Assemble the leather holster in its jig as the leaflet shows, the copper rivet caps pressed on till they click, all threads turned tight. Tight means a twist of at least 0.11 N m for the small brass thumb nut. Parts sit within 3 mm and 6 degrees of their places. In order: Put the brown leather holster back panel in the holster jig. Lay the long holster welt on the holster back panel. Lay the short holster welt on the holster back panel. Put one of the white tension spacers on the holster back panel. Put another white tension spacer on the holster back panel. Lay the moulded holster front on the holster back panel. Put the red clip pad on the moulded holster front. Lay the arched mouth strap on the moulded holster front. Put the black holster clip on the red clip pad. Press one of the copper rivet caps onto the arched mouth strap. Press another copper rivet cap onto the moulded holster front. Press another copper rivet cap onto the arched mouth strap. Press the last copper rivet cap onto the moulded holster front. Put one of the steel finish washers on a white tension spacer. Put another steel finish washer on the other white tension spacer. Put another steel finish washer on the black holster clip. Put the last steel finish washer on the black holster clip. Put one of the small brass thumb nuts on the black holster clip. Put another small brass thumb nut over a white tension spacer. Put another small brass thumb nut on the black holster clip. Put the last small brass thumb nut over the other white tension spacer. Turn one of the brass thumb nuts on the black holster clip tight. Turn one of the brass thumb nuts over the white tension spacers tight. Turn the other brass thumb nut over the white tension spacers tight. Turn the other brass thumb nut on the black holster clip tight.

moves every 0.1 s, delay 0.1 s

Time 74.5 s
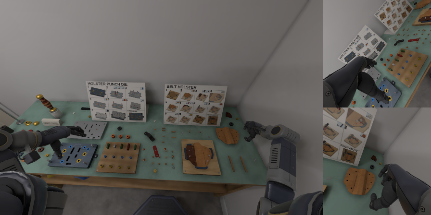C548 R623664345487599505535500594035t516512611i515581613m506543574r490540566l479539559e587631250 L399633312500600501455501411096t515512623i521394624m504394625r487393622l472396602e413631240 E503548

B538495501
B546494501
B549494502
B549494502
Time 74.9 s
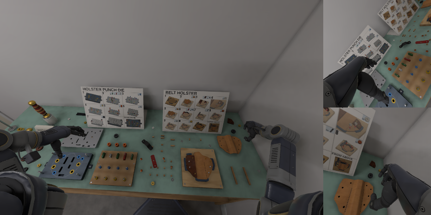C548 R623665345487599505535500594035t516512611i515581613m506543574r490540566l479539559e586631247 L399633311500600500455500411096t515512623i521394624m504394625r487393622l472396602e412631237 E503548

B546494501
B540495501
B531496501
B520497501
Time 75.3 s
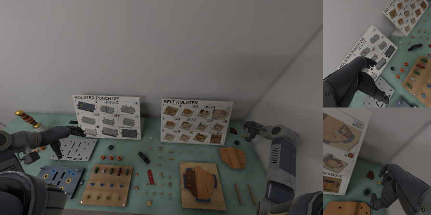C548 R622665344487599505535500594035t516512611i515581613m506543574r490540566l479539559e586631247 L398633310500600500455500411096t515512623i521394624m504394625r487393622l472396602e412631236 E503548

hold
hold
hold
hold
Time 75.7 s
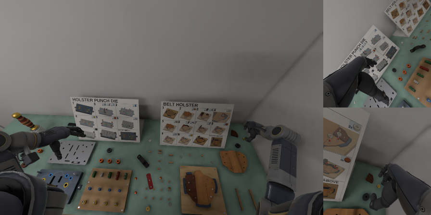C548 R622665344487599505535500594035t516512611i515581613m506543574r490540566l479539559e586631249 L399633310500600500455500411096t515512623i521394624m504394625r487393622l472396602e413631239 E503548

hold
hold
hold
hold
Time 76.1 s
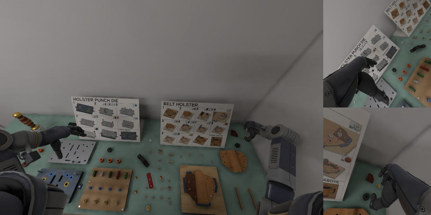C548 R622665344487599505535500594035t516512611i515581613m506543574r490540566l479539559e587631249 L399633311500600500455500411096t515512623i521394624m504394625r487393622l472396602e413631239 E503548

hold
hold
R502507510
R505517522
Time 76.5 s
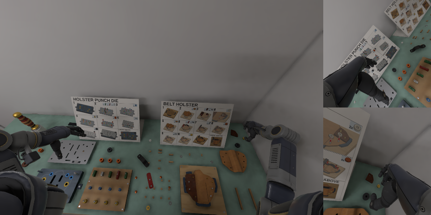C548 R623665345487599505536500593035t516512611i515581613m506543574r490540566l479539559e587631250 L399633311500600500455500411096t515512623i521394624m504394625r487393622l472396602e413631240 E503548

R507523531
R508525534500501500500
R507521529
R506515521501501499500
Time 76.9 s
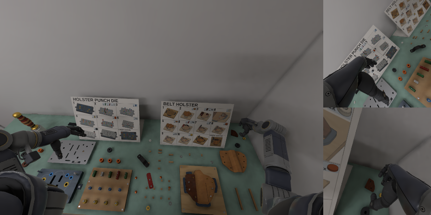C548 R625676358486599504536501593035t516512611i515582613m506543574r490540566l479539559e591626259 L399633311500600500455500411096t515512623i521394624m504394625r487393622l472396602e412631239 E503548

R503508511
hold
hold
hold
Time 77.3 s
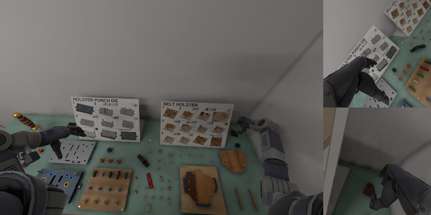C548 R627679363487599505536500593035t516512611i515582613m506543574r490540566l479539559e593623265 L399633311500600500455500411096t515512623i521394624m504394625r487393622l472396602e413631239 E503548

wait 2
Li499500500m500507500r500502500
Li497500500m500533494r500520501l501508504
Li495500500m501555473r501551487l503537506
Li495500500m502550457r502562457l507561486
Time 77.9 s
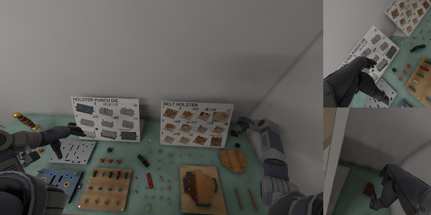C548 R627679363487599505537500593035t516512611i515582613m506543574r490540566l479539559e593623265 L399633311500600500455500411096t515512623i520394624m504407625r487399622l472398603e413631239 E503548

Lm502526461r502541448l506552460
Ll504525456
Lm500502493
Lm500501495
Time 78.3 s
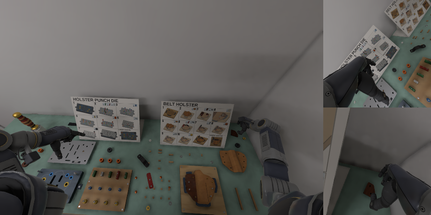C548 R627679363487599505537500593035t516512611i515582613m506543574r490540566l479539559e593623265 L399633311500600500455500411072t515512623i515395624m506456579r490460572l479462571e413631239 E503548

Lr500500498
Lr500500498l501500498
hold
Lr500500498l500500498
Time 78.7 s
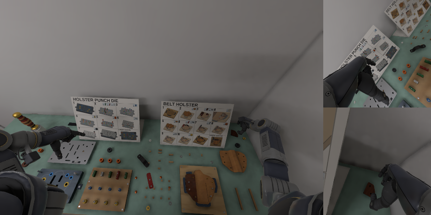C548 R627679363487599505537500593035t516512611i515582613m506543574r490540566l479539559e593623265 L399633311500600500455500411071t515512623i515395624m506457574r490460568l479461562e413631239 E503548

R500505499
R500516499 Ll500500499
R500526500
R500532500
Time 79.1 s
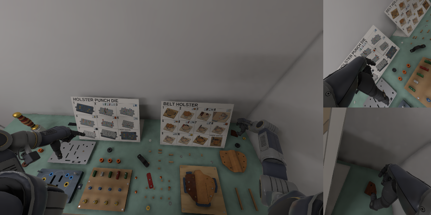C548 R627684363487599505536500593035t516512611i515582613m506543574r490540566l479539559e593623266 L399633311500600500455500411071t515512623i515395624m506457574r490460566l479461560e413631239 E503548

R500529500 Lr500499500
R500522499
R500515499
R500510499
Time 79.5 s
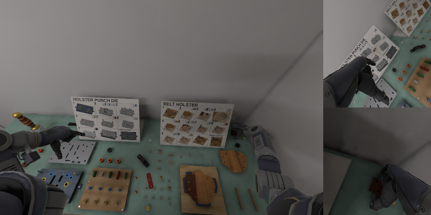C548 R627696363487599505536500593035t516512611i515582613m506543574r490540566l479539559e591623270 L399633311500600500455500411071t515512623i515395624m506457574r490460566l479461560e413631239 E503548

R500506498
R499506498t500505496i501496495
hold
Rt500505496i501496496
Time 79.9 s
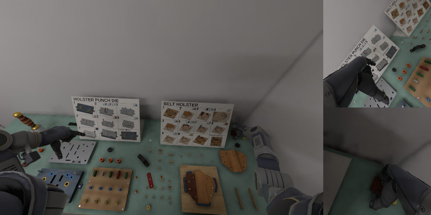C548 R627697364487599505537500593031t516515609i516579610m506543574r490540566l479539559e591622272 L399633311500600500455500411071t515512623i515395624m506457574r490460566l479461560e413631240 E503548

Rt500504499i500496499
R499501498i500498500
hold
Rt500505499i501496498m500500497r500501498l500501498
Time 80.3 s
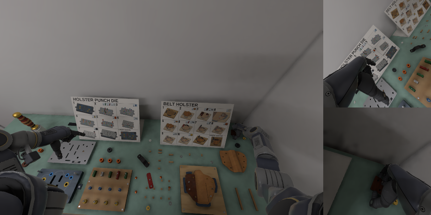C548 R627698363487599505537500593027t516518607i516576608m506543574r490540566l479539559e591622271 L399633311500600500455500411071t515512623i515395624m506457574r490460566l479461560e413631239 E503548

Rt500506499i501493498r500500497l501500497
Rm500500497r500500497l501501497
Rt500506499m500500497r500500497l501501497
Rm500500497r500500497
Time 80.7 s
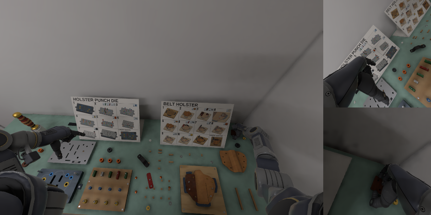C548 R627698363487599505537500593026t516518606i516576607m506543571r490540562l479539556e591622271 L399633311500600500455500411071t515512623i515395624m506457574r490460566l479461560e413631239 E503548

Rm500500497r500500497l500500498
Rm500500497r500500497l500500498
R500498498
R500494498m500500497r500501498l500501498
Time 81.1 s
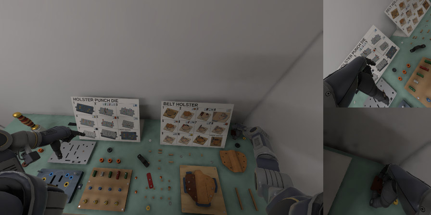C548 R627698363487599505537500593026t516519606i516576607m506544567r491540559l479540553e591622271 L399633311500600500455500411071t515512623i515395624m506457574r490460566l479461560e413631239 E503548

R500492499
R500491500
R500487499m500501498r499501499l500501499
R499482499e505500493
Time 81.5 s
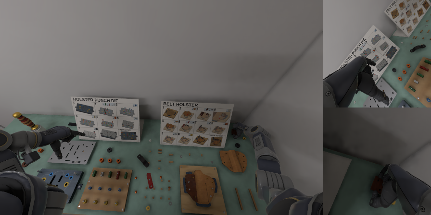C548 R627695363487599505536500593026t516519607i516576607m506544564r491541557l479541552e591623270 L399633311500600500455500411071t515512623i515395624m506457574r490460566l479461560e413631239 E503548

R499475499
R500470499r500501499
R500471499
R500477499
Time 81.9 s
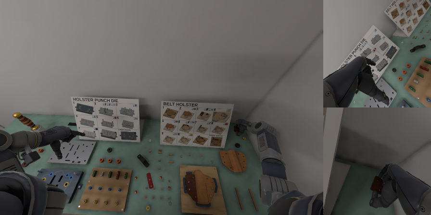C548 R627683363487599505537500593026t516519607i516576607m506545563r490542556l478542551e593623266 L399633311500600500455500411071t515512623i515395624m506457574r490460566l479461560e413631239 E503548

R500487499
hold
hold
hold
hold
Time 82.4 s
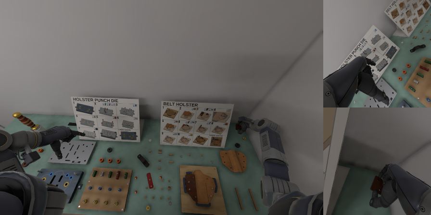C548 R627679363487599505537500593026t516519607i516576607m506545563r490542556l478542551e593623265 L399633311500600500455500411071t515512623i515395624m506457574r490460566l479461560e413631239 E503548

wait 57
Rt501507498i500494499r500501500
hold
hold
hold
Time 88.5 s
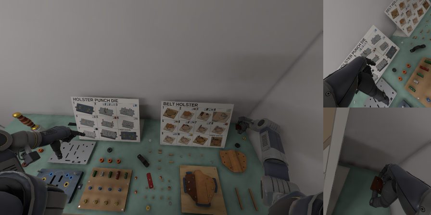C548 R627679363487599505537500593026t517520606i516576608m506545563r490543556l478542551e593623265 L399633311500600500455500411071t515512623i515395624m506457574r490460566l479461560e413631239 E503548

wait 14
Rt499505499i501493498
hold
hold
hold
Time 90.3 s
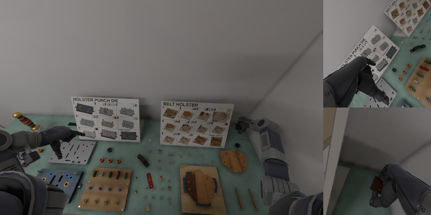C548 R627679363487599505537500593026t516519606i516576608m506545563r490543556l478542551e593623265 L399633311500600500455500411071t515512623i515395624m506457574r490460566l479461560e413631239 E503548

hold
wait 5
B494500500
B481499500
B466499499
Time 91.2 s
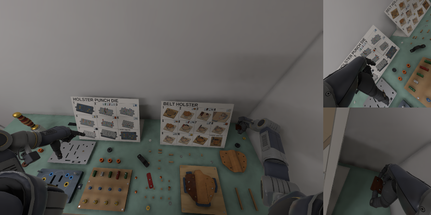C548 R627679363487599505537500593026t516519606i516576608m506545563r490543556l478542551e593623264 L399633311500600500455500411071t515512623i515395624m506457574r490460566l479461560e413631238 E503548

B455499499
B450498499
B452498499
B462499499
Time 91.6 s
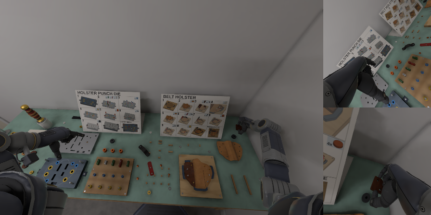C548 R627678362487599505537500593026t516519606i516576608m506545563r490543556l478542551e593624264 L399633310500600500455500411071t515512623i515395624m506457574r490460566l479461560e413631239 E503548

B478500499
hold
hold
hold
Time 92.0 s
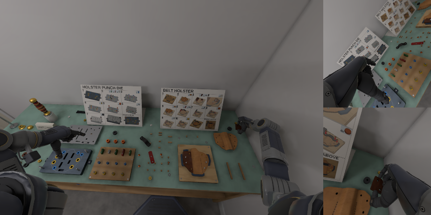C548 R627678365487599506537499593026t516519606i516576608m506545563r490543556l478542551e593623268 L399633312500600501455501411071t515512623i515395624m506457574r490460566l479461560e413631242 E503548

hold
hold
hold
hold
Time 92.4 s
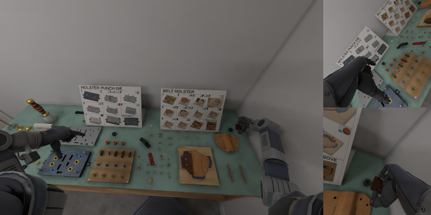C548 R627679363487599505537500593026t516519606i516576608m506545563r490543556l478542551e593623264 L399633311500600500455500411071t515512623i515395624m506457574r490460566l479461560e413631238 E503548

hold
hold
hold
hold
